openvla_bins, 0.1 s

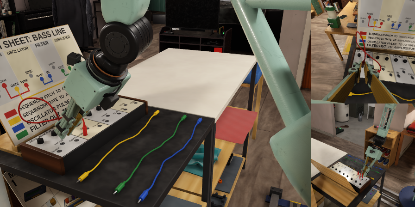R -240 66 806, -54 58 61, 50 -35 79, 11. Camera 1298, -2 -92 -40

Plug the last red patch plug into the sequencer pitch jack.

128 130 129 128 128 128 1
